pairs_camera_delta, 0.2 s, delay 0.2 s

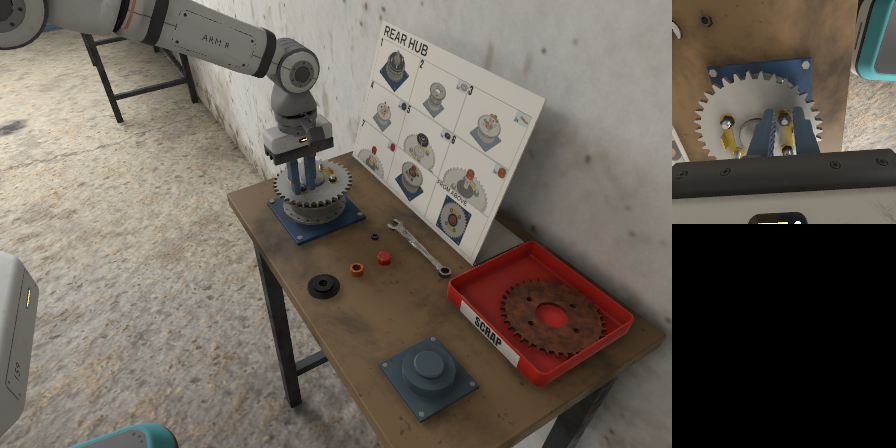R -60 -72 873, 4 76 65, -87 34 -35, 18. Base. Camera 605, -4 -76 -65

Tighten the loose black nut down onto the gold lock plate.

position x=+2 y=-2 z=+2 rotation rx=-2.2 ry=-43.1 rz=-36.6 | base forward=+0 left=+0 turn_left=+0.0
